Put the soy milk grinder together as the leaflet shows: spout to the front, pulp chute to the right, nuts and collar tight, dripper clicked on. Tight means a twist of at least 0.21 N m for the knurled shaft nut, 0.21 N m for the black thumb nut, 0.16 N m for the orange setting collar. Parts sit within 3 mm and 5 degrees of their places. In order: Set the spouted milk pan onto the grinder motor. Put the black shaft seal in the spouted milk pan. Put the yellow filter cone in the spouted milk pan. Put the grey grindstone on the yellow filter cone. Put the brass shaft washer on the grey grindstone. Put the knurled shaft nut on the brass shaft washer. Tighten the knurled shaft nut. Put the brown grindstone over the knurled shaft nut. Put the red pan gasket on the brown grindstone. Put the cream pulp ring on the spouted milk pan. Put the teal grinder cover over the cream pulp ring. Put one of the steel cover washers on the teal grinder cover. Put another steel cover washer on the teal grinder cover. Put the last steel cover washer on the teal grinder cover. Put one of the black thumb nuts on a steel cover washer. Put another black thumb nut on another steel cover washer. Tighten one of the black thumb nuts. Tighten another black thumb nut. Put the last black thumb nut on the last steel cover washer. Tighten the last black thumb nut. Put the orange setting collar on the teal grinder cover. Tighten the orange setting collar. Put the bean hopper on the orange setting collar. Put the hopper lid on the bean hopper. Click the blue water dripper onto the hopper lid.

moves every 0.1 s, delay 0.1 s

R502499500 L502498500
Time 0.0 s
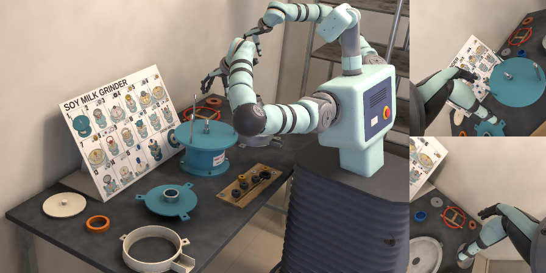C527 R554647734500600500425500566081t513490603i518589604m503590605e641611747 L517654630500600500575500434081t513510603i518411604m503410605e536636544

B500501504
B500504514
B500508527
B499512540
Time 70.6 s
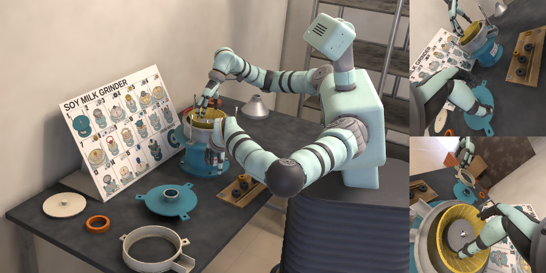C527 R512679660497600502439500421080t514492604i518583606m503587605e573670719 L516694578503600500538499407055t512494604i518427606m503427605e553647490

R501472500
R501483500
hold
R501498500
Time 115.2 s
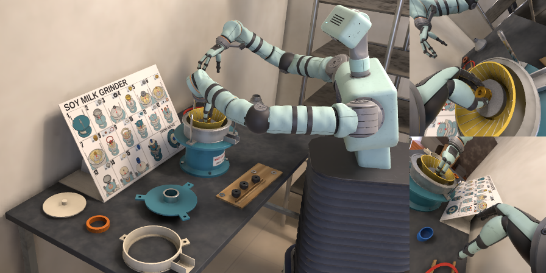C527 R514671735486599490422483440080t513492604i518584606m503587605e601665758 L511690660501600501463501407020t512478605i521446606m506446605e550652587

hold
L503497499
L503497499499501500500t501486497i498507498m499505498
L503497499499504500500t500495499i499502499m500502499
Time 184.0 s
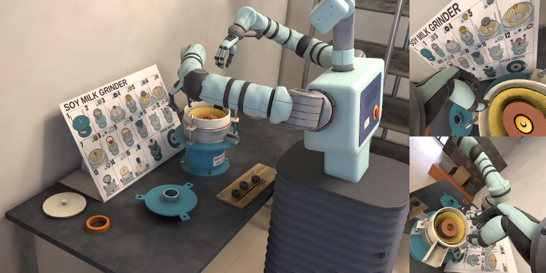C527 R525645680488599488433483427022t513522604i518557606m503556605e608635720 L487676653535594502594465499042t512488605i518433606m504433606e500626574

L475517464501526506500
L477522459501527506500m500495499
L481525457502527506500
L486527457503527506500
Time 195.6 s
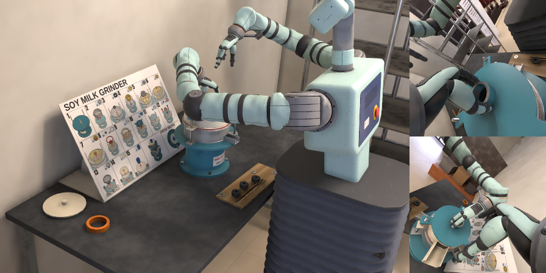C527 R525645680488599488433483427059t513489603i513585605m505537563e608635720 L511675659499600502415500447046t513491605i519433605m504432606e502641577

L501497499500500500500
hold
hold
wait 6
L501499498t501482497i499512498m501507498
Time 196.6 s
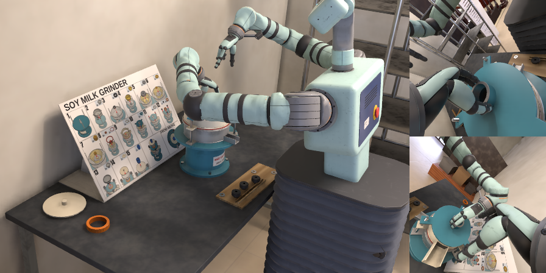C527 R525645680488599488433483427059t513489603i513585605m505536562e608635720 L511675659499600502415500447046t513491605i519433605m504432606e502641577

L501499498501499500500t500501500i500501500m500501500
Li500499500m500499500
L500499498t500501500i500498500m500498500
Lt500501500i500498500m500498500
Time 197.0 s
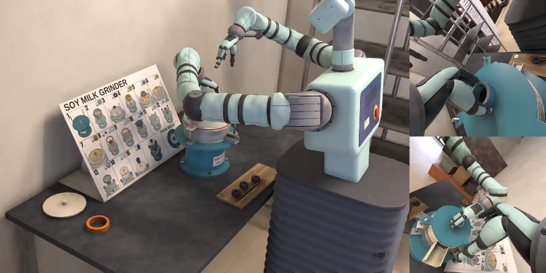C527 R525645680488599488433483427059t513489603i513585605m505536562e608635720 L512675659498600502416500446050t512494605i519431606m504431606e502641577

Lt500502500i500497500m500497500
Lt500507500i500492500m500492500
Lt500507500i499490500m500490500
Lt500505500i499494500m500494500
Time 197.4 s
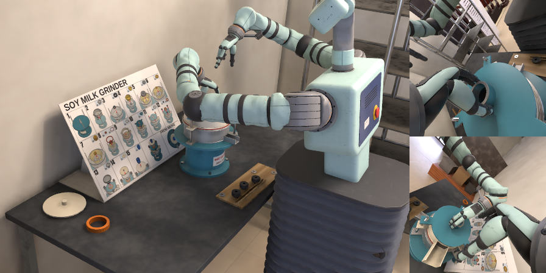C527 R525645680488599488433483427059t513489603i513585605m505536562e608635720 L511675659499600503416500446060t512498605i519425606m503425606e502641577

Lt500501500
hold
L501497499
L501487499
L501477497
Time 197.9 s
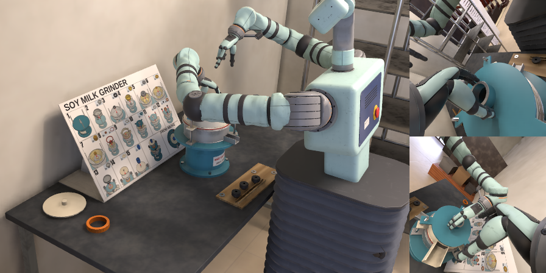C527 R525645680488599488433483427059t513489603i513585605m505536562e608635720 L511675659499600503416500446067t512501605i518421606m503421606e502640577

L499477489500496499500
R502500497t500502501i499498500 L497484479501491497500
R508507489501498499500t500508501i499493496 L493494464502486496500
R516517480503495498500t500510498i500489491 L491503451503482496500
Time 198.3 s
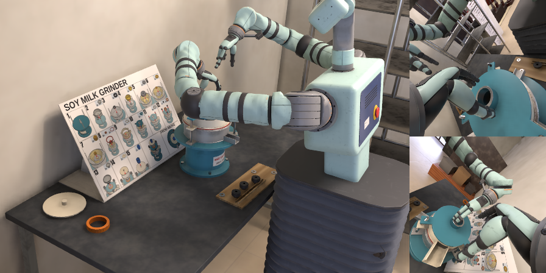C527 R526645679488599488434483427057t513490603i513583606m505536562e609636720 L511667653501600504421503439067t512500605i518421606m503421606e498639565

R524526472503494497500t500512494i500491489 L490509444503481495500
R529533468503494497500i500492489 L491513443503482495500
R530538468503494497500i501491493 L491515445503482496500
R529541469503494497500t497498492i501490496 L491516448503482496500
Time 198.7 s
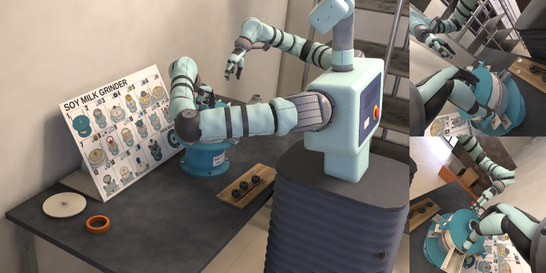C527 R536659668493599492440489421031t516509604i513569594m505536562e614643721 L507672629505599510442511419067t512500605i518421606m503421606e499643533

R527543471502494497500i500498499 L493513457503484496500
R526545473502494498500t499499488i500497500 L496509469502488497500
R524547476502495498500t499506492 L498505484501493498500
R521549479502496498500t500510495
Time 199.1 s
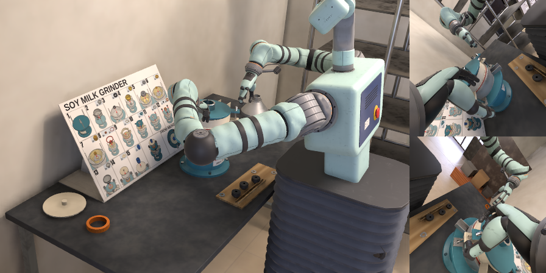C527 R548679656496600496446495416030t513507594i513563592m505536562e619653720 L504677613506599516461517409067t512500605i518421606m503421606e506643514

R518551483502496498500t500502499i501497499
R515553485502496499500t500505499i501491497m500500498
R512554487501497499500t501503499i500501500m500501500
R510555490501498499500t500502498i500500501m500500501
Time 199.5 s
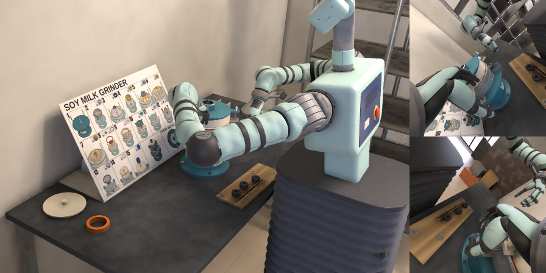C527 R556703648499600498451498413019t513515591i514557590m505536561e622665716 L504677613507598516462517409067t512500605i518421606m503421606e506643514

R508554493t500502500i499505502m500500501
R505550496501499500500t500501500
R503537498
R502523499e500508495
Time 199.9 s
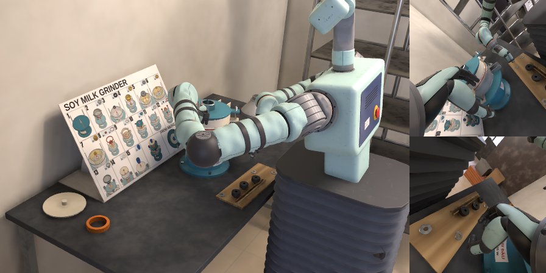C527 R558726646500600499453499412019t513517591i514561592m505537563e626676710 L504677613507598516462517409067t512500605i518421606m503421606e506643515

R502511500501500500500e499502498
R501502500
hold
hold
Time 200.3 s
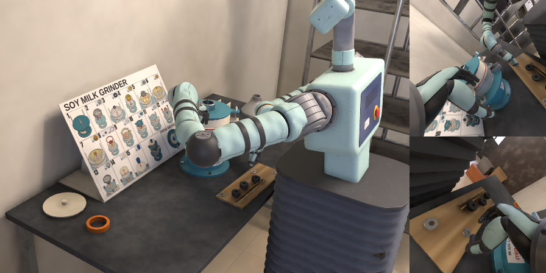C527 R558731646500600500453500412019t513517590i514562592m505537562e625676710 L504677613507598516462517409067t512500605i518421606m503421606e506643515

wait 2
R500499500
R500498500 L501499501
R500498500
hold
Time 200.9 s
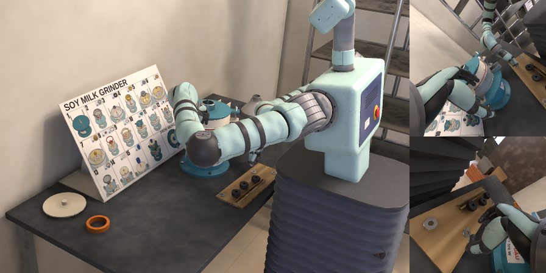C527 R558730646500600500453500412019t513517590i514562592m505537562e625676710 L504677613507598516462517409067t512500605i518421606m503421606e506643515

hold
hold
R501509499
R501519498
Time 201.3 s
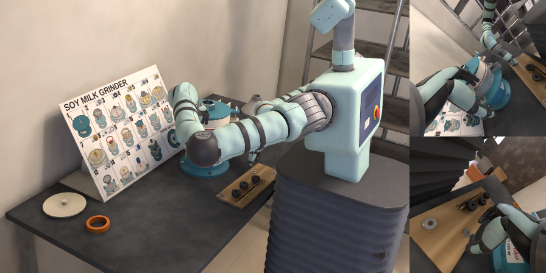C527 R558732646500600500453500412019t513517590i514562592m505537562e625677709 L504677613507598516462517409067t512500605i518421606m503421606e506643515

R501519498
R501515499
R501508500
hold
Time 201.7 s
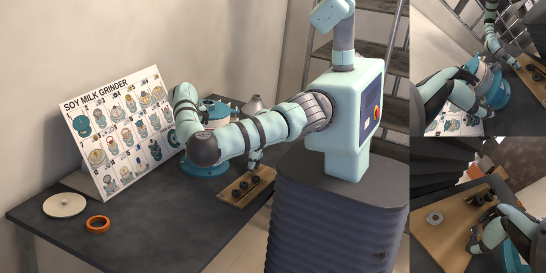C527 R558739645500600500453500412019t513517590i514561592m505537562e626680707 L504677613507598516462517409067t512500605i518421606m503421606e506643515

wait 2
R501500500
R501501500i500499499
Rt501505500i501495500
hold
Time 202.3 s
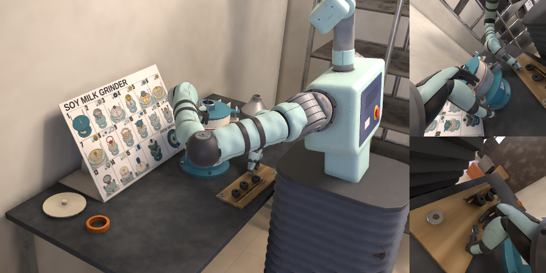C527 R558740645500600500453500412018t514518590i514560591m505537562e626680707 L504677613507598516462517409067t512500605i518421606m503421606e506643515

hold
R501501500i500496501
Ri500496501
Rt500502500i500496501
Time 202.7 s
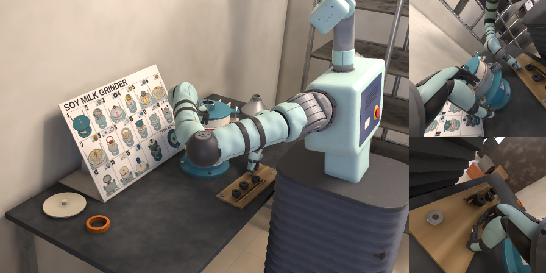C527 R558740645500600500453500412011t514522590i515555591m505537562e626681706 L504677613507598516462517409067t512500605i518421606m503421606e506643515

Rt500503500i500496501
Rt500504500i500496501
Rt500501500i500499500
Rt501504498i501496498m500500498
Ri501495498m500500497
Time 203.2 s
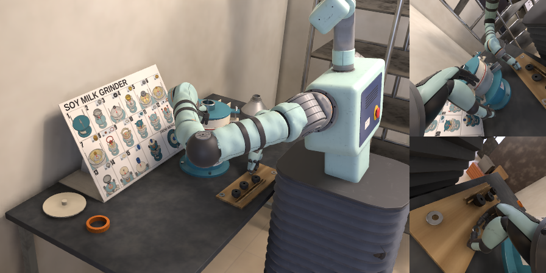C527 R558740645500600500453500412009t515524590i515553591m505537561e626681706 L504677613507598516462517409067t512500605i518421606m503421606e506643515

Rt501506498i501494498
Ri501493498m500500497
Rt500507497
Ri501492497m500500497
R501497500
R502493500
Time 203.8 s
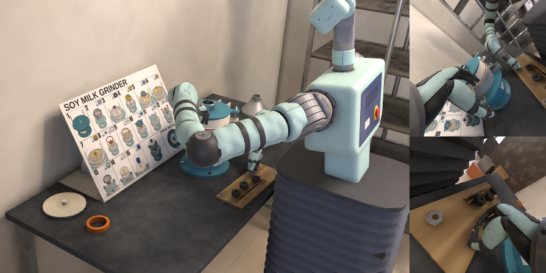C527 R558739645500600500453500412008t514524590i515553591m505537557e626680707 L504677613507598516462517409067t512500605i518421606m503421606e506643515

R501492500t501508497m500500498
R501495500
R501497500
Rm500501498
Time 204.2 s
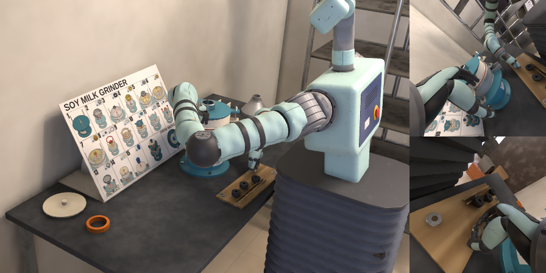C527 R558737645500600500453500412008t515524591i515553591m505537555e626680707 L504677613507598516462517409067t512500605i518421606m503421606e506643515

hold
R501501499
R500504499
R500504499
hold
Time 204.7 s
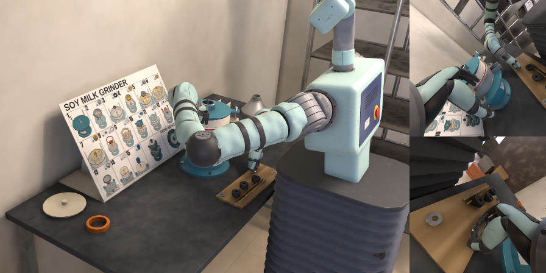C527 R558739645500600500453500412009t515524591i515553591m505538553e626680707 L504677613507598516462517409067t512500605i518421606m503421606e506643515

hold
hold
R501499500500499500500t500504498i501496498
Rt500500499i500499500
Rt500499500i500501500
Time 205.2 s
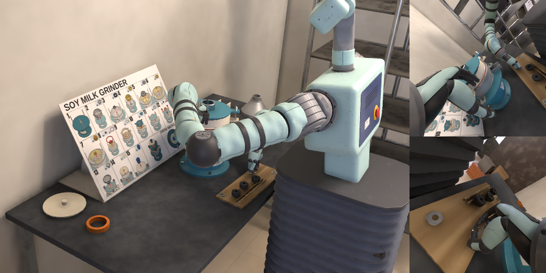C527 R558739645500600500454500411009t515524591i515553591m505538553e626680706 L504677613507598516462517409067t512500605i518421606m503421606e506643515

Rt500498500i500502500
Rt500497501i500503500
Rt499494501i499507500m500499504
Rt499495500m500500505
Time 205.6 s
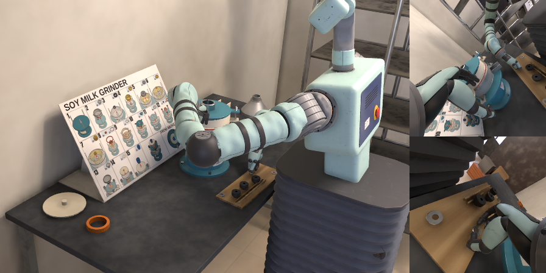C527 R558739645500600500454500411013t514521591i515555592m505538553e626680707 L504677613507598516462517409067t512500605i518421606m503421606e506643515

R501497500m500500505
R501489500500499500500t500499499m500500505
R501482500500496500500i500501500m500499504
R501482500500488500500
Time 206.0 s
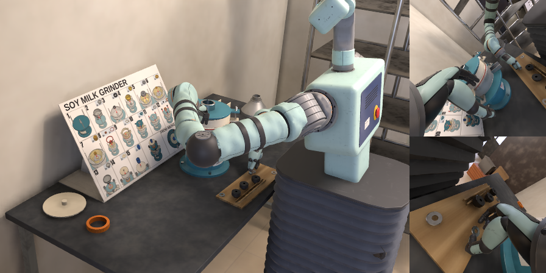C527 R558736645500600500455500411019t514517591i514561592m505537560e625678708 L504677613507598516462517409067t512500605i518421606m503421606e506643515

R501486500500481500500
R501490501500479500500m500500501
R501492501499482500500
R501495500499489499500
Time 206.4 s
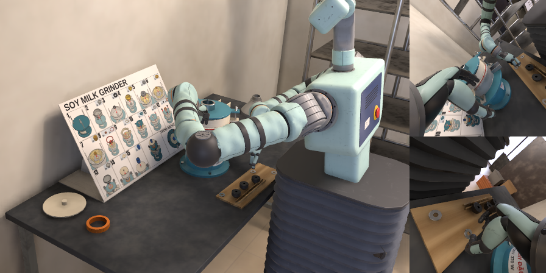C527 R558731645499600500481500402019t514517590i514561592m505536562e618673710 L504677613507598516462517409067t512500605i518421606m503421606e506643515

hold
hold
hold
hold
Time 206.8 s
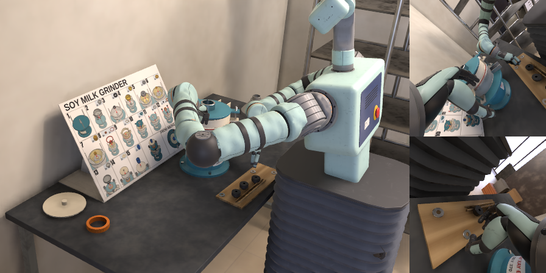C527 R558731645500600499487499401019t514517590i514561592m505536562e616672710 L504677613507598516462517409067t512500605i518421606m503421606e506643515

R500509500501500501500
R499519500
R500519500
R500514501500501500500
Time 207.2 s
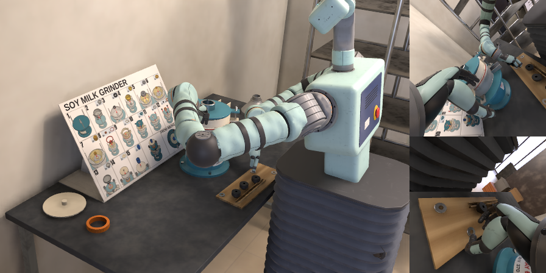C527 R558737645500600500487500401019t514517590i514561592m505536562e616675708 L504677613507598516462517409067t512500605i518421606m503421606e506643515

R501507500
hold
R501499500
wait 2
R501500500
